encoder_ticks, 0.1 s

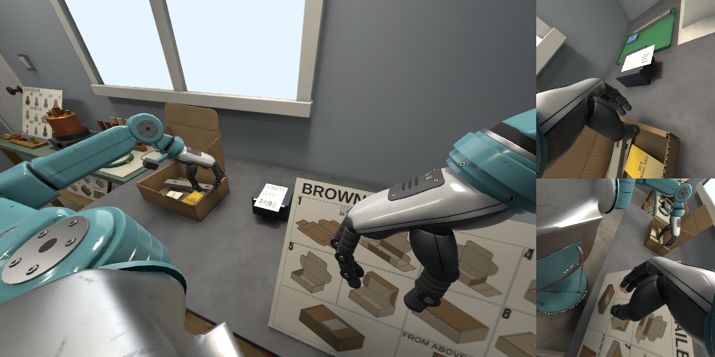R joints 112 3 -64 99 110 -93 1, 338 62 1036, -7 -28 -96, -25 93 -26, 40, tips 15 20 125, 21 74 126, 4 75 125. L joints 117 129 -90 119 103 -69 -25, 307 532 905, 0 0 -100, -97 23 0, 31, tips 15 -23 124, 21 -70 125, 4 -70 125. Torso joints 180. Base. Head 51 35. Camera 180 69 1249, 51 64 -58, 78 -62 0
3318,2079,1318,3169,3301,993,2056,40,15,20,125,21,74,126,4,75,125,3378,3514,1028,3400,3216,1268,1767,31,15,-23,124,21,-70,125,4,-70,125,180,0,0,2048,2633,2451

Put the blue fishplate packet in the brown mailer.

3318,2079,1319,3168,3301,993,2056,40,15,20,125,21,75,126,4,75,125,3357,3406,1011,3390,3184,1321,1853,32,15,-23,124,21,-70,125,4,-70,125,180,0,0,2048,2632,2451
